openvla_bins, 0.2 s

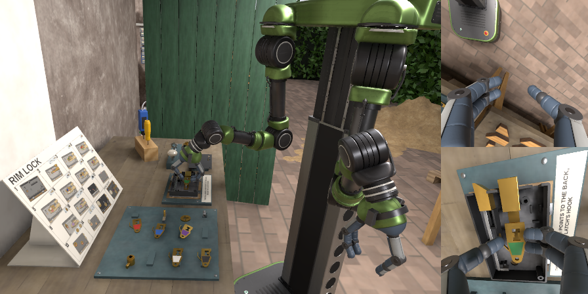R -140 137 1219, -17 92 35, 98 16 7, 28, tips 0 -24 130, 12 22 130, -12 22 129. L 313 238 625, -6 93 37, 53 34 -78, 43, tips 0 31 145, 12 -29 146, -12 -30 146. Base. Camera 616, 6 -93 -37

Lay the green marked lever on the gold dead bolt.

128 128 128 128 128 128 28 128 127 129 128 129 129 128 129 129 128 128 128 128 128 128 87 128 128 128 128 128 128 128 128 128 128 128 128
